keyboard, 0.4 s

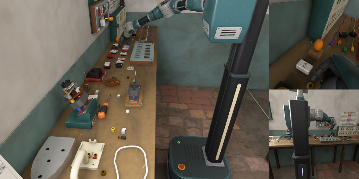R -123 554 1657, -38 93 -2, -6 0 100, 10, tips 15 29 124, 16 64 125, 6 43 74, -10 40 66, -21 39 60. Base. Camera 1375, 0 51 86, 100 0 0

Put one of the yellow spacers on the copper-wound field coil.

> a1 f2 x3 thumb 0 2 0 index 0 -3 1 middle 0 1 0
